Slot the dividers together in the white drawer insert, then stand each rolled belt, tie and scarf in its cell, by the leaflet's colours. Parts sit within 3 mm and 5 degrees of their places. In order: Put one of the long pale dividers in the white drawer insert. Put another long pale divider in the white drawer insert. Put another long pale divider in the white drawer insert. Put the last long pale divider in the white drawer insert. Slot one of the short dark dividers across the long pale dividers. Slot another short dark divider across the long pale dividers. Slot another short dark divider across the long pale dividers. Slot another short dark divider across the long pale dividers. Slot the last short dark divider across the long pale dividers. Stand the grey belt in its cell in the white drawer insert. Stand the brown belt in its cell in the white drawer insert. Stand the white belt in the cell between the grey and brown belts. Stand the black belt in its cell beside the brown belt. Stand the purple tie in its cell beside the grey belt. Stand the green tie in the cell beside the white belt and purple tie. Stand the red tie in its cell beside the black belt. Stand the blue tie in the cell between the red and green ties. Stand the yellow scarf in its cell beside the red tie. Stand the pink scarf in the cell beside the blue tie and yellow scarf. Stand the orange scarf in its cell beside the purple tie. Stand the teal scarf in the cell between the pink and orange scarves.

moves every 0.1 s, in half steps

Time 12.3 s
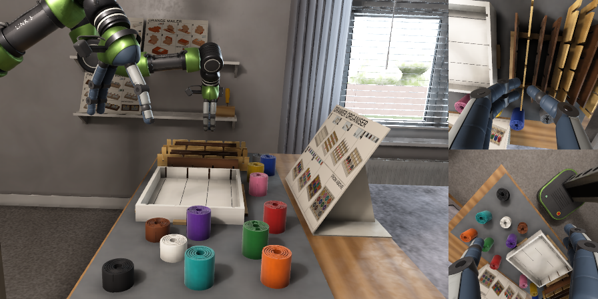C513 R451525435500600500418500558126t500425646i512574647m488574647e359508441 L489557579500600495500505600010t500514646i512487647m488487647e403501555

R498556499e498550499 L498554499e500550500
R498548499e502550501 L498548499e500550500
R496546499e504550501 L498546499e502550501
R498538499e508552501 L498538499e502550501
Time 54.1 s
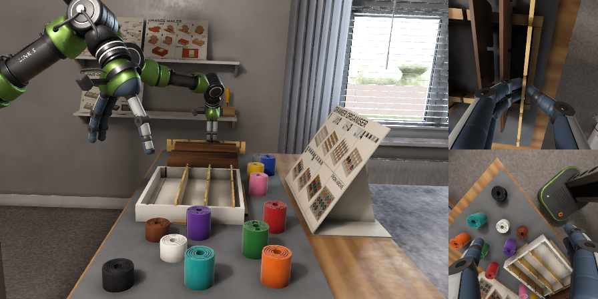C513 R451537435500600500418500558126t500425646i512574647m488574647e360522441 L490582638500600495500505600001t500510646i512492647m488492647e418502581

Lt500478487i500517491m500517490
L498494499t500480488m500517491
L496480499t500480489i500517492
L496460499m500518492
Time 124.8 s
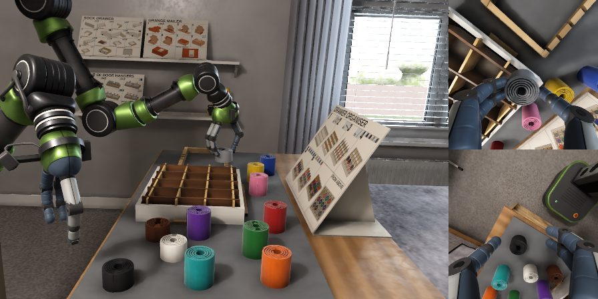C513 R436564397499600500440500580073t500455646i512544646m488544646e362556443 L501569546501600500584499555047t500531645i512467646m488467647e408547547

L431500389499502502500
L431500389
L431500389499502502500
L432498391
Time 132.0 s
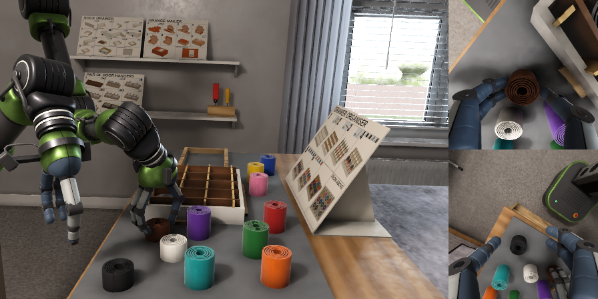C513 R436564397499600500440500580073t500455646i512544646m488544646e362556443 L466587451500600500575500566051t500535646i512467647m488466647e400538508

L499496502t500491498i500506499m500506499
L499482504t500481495i500512497m500512497
L499462508t500475493i500518496m500518496
L499436521t500477493
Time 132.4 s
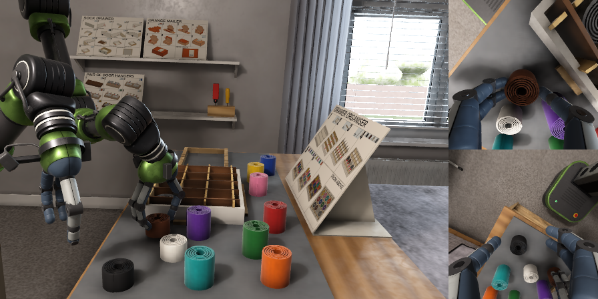C513 R436564397499600500440500580073t500455646i512544646m488544646e362556443 L466583451500600500575500566048t500532645i512467646m488467647e400538508

L498420537i500519495m500520495
L497418563500502500500
L495428585502504501500
L497446605502504501500
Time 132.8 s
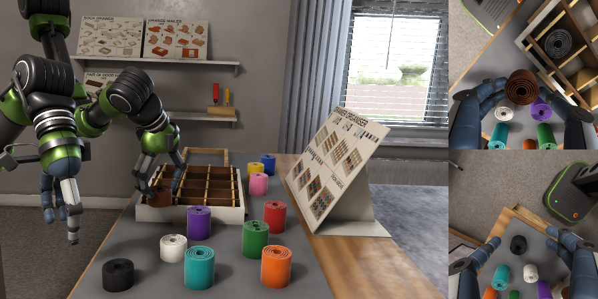C513 R436564397499600500440499580073t500455646i512544646m488544646e362556443 L466570463500600499576500565047t500532645i512467646m488467647e399541512

L497462618
L496478626500504500500
L494488631
L496494632502504501500
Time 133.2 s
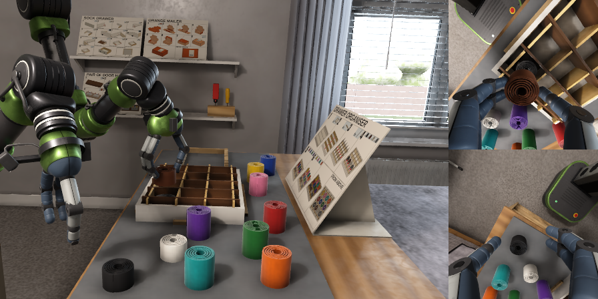C513 R436564397499600500440499580073t500455646i512544646m488544646e362556443 L465566485500600499577501564047t500532645i512468646m488467647e395548525

L496498632503504499500
L496502626503504499500
L496506619500504500500
L498512609500504500500
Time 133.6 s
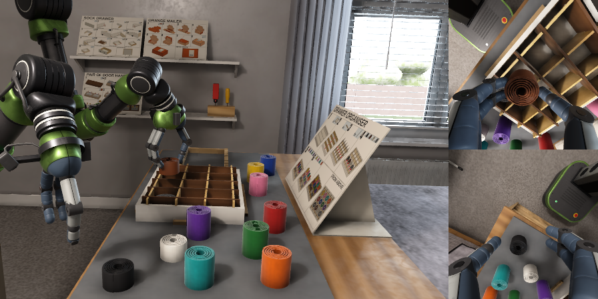C513 R436564397500600500440500580073t500455646i512544646m488544646e362556443 L465566507500600499579500561047t500532645i512468646m488467647e388552537

L497516599
L496520577503502499500
L496520554
L498518529
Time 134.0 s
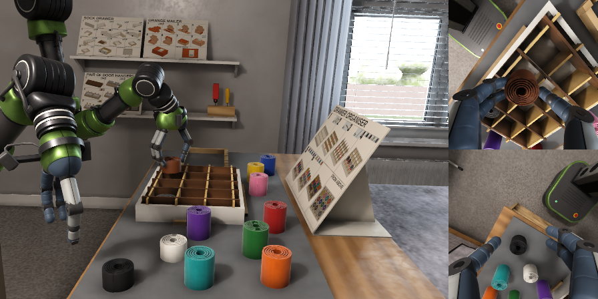C513 R436564397499600500440500580073t500455646i512544646m488544646e362556443 L465570520500600500580500561047t500532645i512468646m488467647e382555543

L497514514
L499508504
hold
hold
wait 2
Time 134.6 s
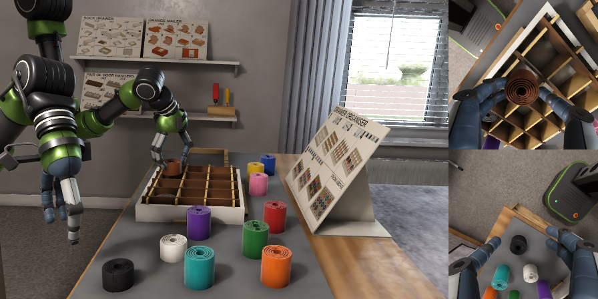C513 R436564397499600500440500580073t500455646i512544646m488544646e362556443 L465572521501600500580499561047t500532645i512468646m488467647e381555544

hold
L497510501
L496522499
L496526499
L498524499
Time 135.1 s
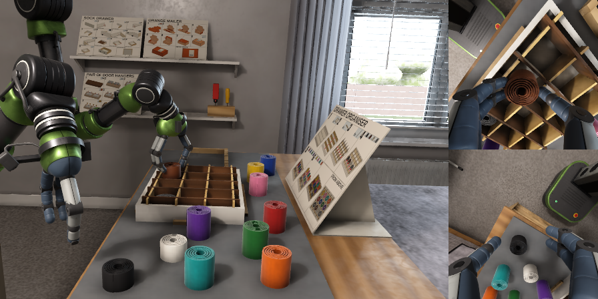C513 R436564397499600500440500580073t500455646i512544646m488544646e362556443 L464575521500600500580500561047t500532645i512468646m488467647e380555545

L499516502
L499510502
hold
L498502499
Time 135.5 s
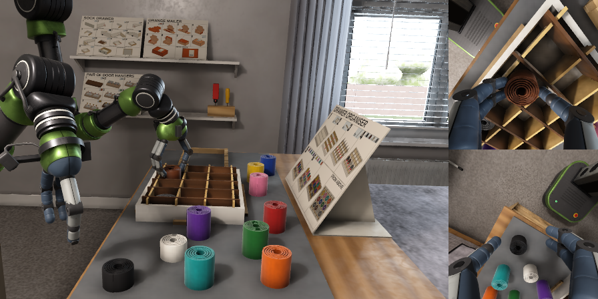C513 R436564397499600500440500580073t500455646i512544646m488544646e362556443 L465577521500600500580500561047t500532645i512468646m488467647e379555545

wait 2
L497498501
Lt500483496i500514497m500515497
Lt500494499i500505499m500505499
Lt500501500i500499500m500499500
Lt500502500i500498500m500498500
Lt500503500i500497500m500497500
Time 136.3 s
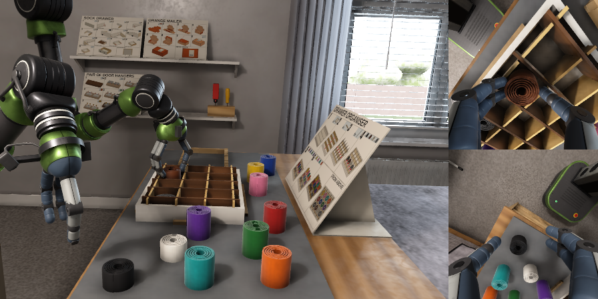C513 R436564397499600500440500580073t500455646i512544646m488544646e362556443 L464578521501600500580500561051t500534645i512466646m488465647e379555546

Lt500503500i500496500m500496500
Lt500503500i500497500m500497500
Lt500503500
hold
L497490501
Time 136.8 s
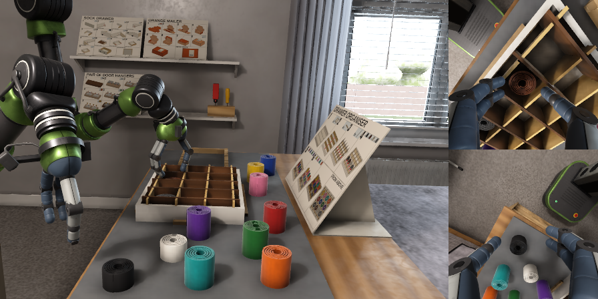C513 R436564397499600500440500580073t500455646i512544646m488544646e362556443 L464577521501600500580500561059t500538645i512462646m488462647e379555545

L497482501
L499476502
L500478500t500501501
L497484501
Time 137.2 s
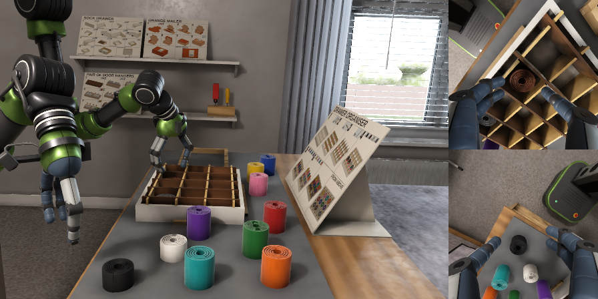C513 R436564397499600500440500580073t500455646i512544646m488544646e362556443 L464574521501600500580499561059t500538645i512462646m488462647e380555545

L497492501
hold
hold
L498486495499502502500t500504500i500495500m500496500
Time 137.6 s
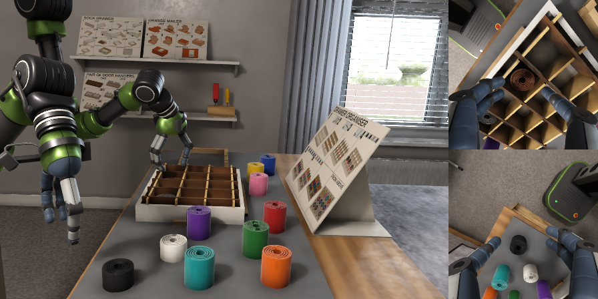C513 R436564397499600500440500580073t500455646i512544646m488544646e362556443 L464573521500600500580500560060t500539646i512462646m488462647e380555545

L493472485499506504500t500513500i500487500m500488500
L480470459497514508500t500520500i500480500m500480500
L469478432495522513500t500523500i500477500m500480500
L458488407494528517500t500522500i500477500m500480500
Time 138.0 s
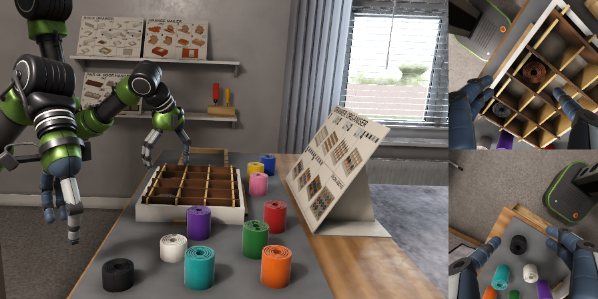C513 R436564397499600500440500580073t500455646i512544646m488544646e362556443 L461569513495600498585505553105t500562646i512439647m488441647e383554542

L455494393493532519500
L452498388491534520500t500509499i500491500m500490500
L454504390491534520500m500494499
L456512402490530518500i500499500
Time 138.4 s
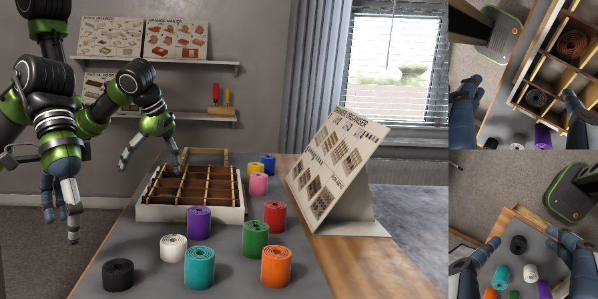C513 R436564397499600500440500580073t500455646i512544646m488544646e362556443 L453569493482598497593518534126t500575646i512426647m488427647e386553536

L462522415490526516500
L473526439492518512500m500499500
L482528462493512508500
L490524481
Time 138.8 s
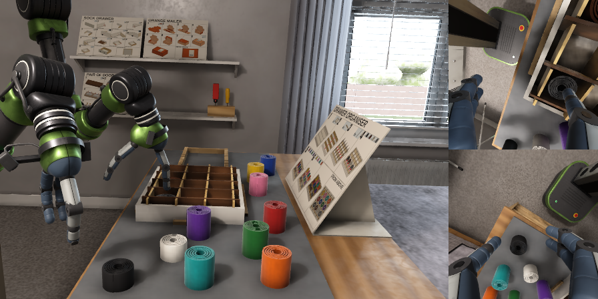C513 R436564397499600500440500580073t500455646i512544646m488544646e362556443 L448574482475597495594525522126t500575645i512426647m488426646e387552533

L496518494
L498514499
L497512501
L497512503
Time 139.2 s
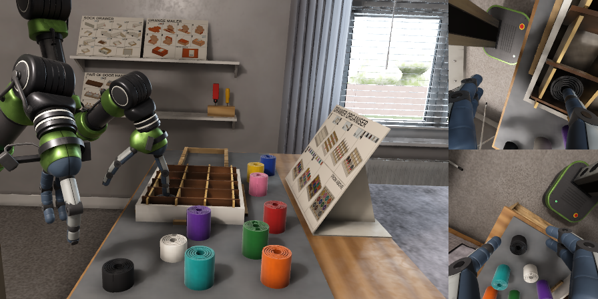C513 R436564397499600500440500580073t500455646i512544646m488544646e362556443 L448577481475597494594526522126t500575645i512426647m488426646e386552534

L497510503
L495506502
L495502502
L492500504
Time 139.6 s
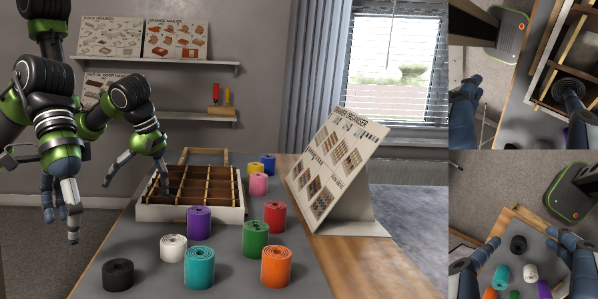C513 R436564397499600500440500580073t500455646i512544646m488544646e362556443 L447578481475597494594525522126t500576645i512426647m488426646e386553534

hold
hold
hold
L499494502
L499492502t500499501
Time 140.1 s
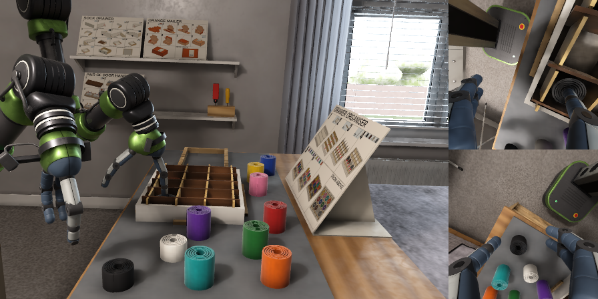C513 R436564397499600500440500580073t500455646i512544646m488544646e362556443 L447577482475597494594525522126t500576645i512426647m488426646e385553534

L502496501
L504502499
L502506501
L497504501
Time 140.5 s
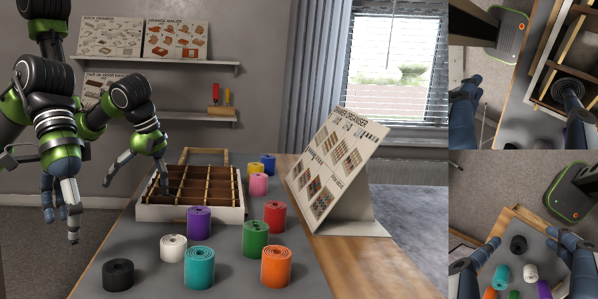C513 R436564397499600500440500580073t500455646i512544646m488544646e362556443 L448577481475597494594526522126t500575646i512426647m488426646e386553534

L493502502t500500499
L492502504
Lt500500499
hold
Lt500499501
hold
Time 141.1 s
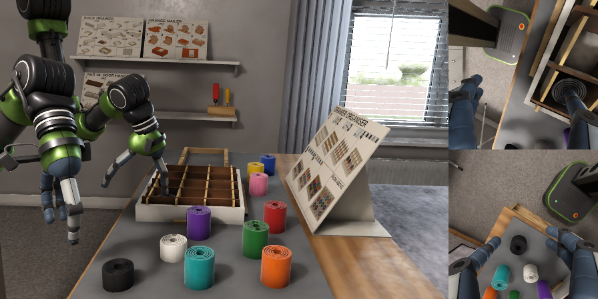C513 R436564397499600500440500580073t500455646i512544646m488544646e362556443 L447578482475597494594525522126t500576645i512426647m488426646e385553535

hold
L499496502
L500492500t500498501
L503496499
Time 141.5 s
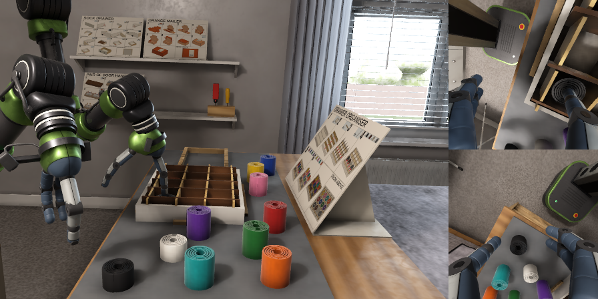C513 R436564397499600500440500580073t500455646i512544646m488544646e362556443 L447577482475597494594525522126t500575646i512426647m488426646e385553534

L504502499
L502506501t500501500
L497504503t500501500
L492504504t500501499
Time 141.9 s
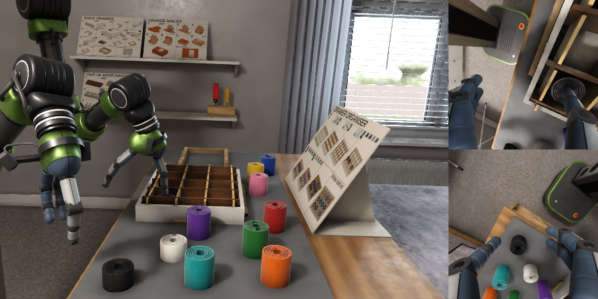C513 R436564397500600500440500580073t500455646i512544646m488544646e362556443 L447578481476597494594525522126t500575646i512426647m488426646e386553534

Lt500501499
hold
L495502502
hold
hold
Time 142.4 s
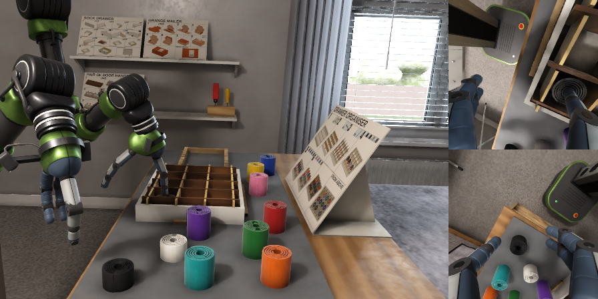C513 R436564397499600500440500580073t500455646i512544646m488544646e362556443 L447578482476597494594525522126t500576645i512426647m488426646e385553535

hold
L499496502t500499501
L501494503t500498501
L504498501
L504504501
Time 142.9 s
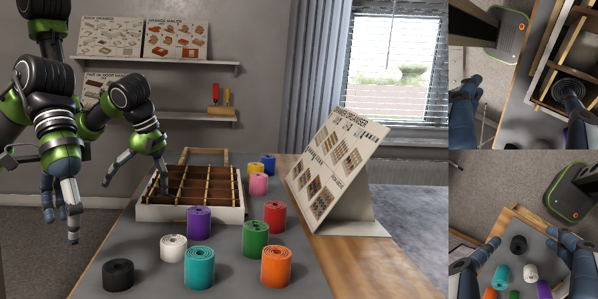C513 R436564397499600500440500580073t500455646i512544646m488544646e362556443 L447577482475597494594525522126t500574646i512426647m488426646e386553534

hold
L496504501t500501500
L493504502
L493504502
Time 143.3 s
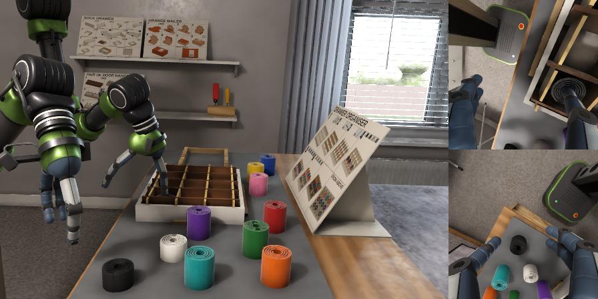C513 R436564397500600500440500580073t500455646i512544646m488544646e362556443 L447578481476597494594525522126t500575646i512426647m488426646e385553534

L495504502
hold
hold
L497498501
L499496502t500499500
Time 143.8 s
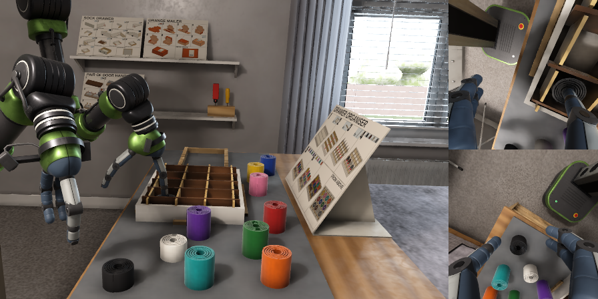C513 R436564397499600500440500580073t500455646i512544646m488544646e362556443 L447578481476597494594525522126t500576646i512426647m488426646e385553535

L502498501
L504504501
L502506501
L497506501t500500499
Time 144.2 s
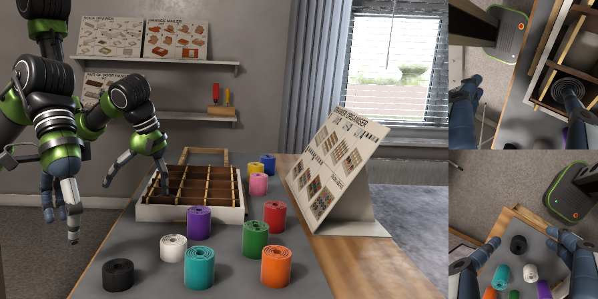C513 R436564397500600500440500580073t500455646i512544646m488544646e362556443 L448578481476597494594525522126t500574646i512426647m488426646e386553534

L493506502t500501499
L492504504
hold
hold
hold
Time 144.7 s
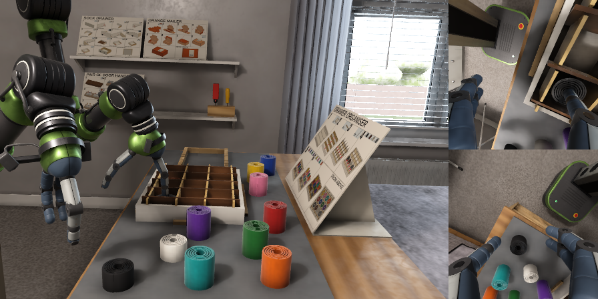C513 R436564397499600500440500580073t500455646i512544646m488544646e362556443 L447578482476597494594525522126t500576644i512426647m488426646e385553535

L497498501t500499501
L499496502
L502498501
L504504501t500499501
L502506501t500499501
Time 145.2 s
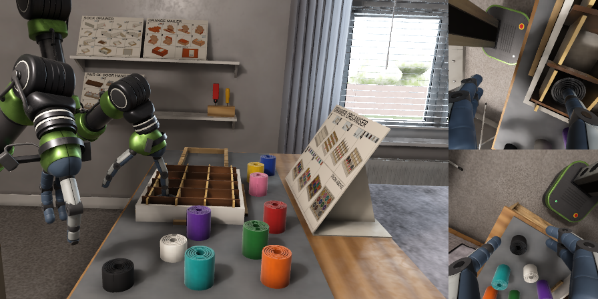C513 R436564397499600500440500580073t500455646i512544646m488544646e362556443 L447578482475597494594525522126t500575646i512426647m488426646e386553534

L497506501
L493508502
L493506502
L493506502
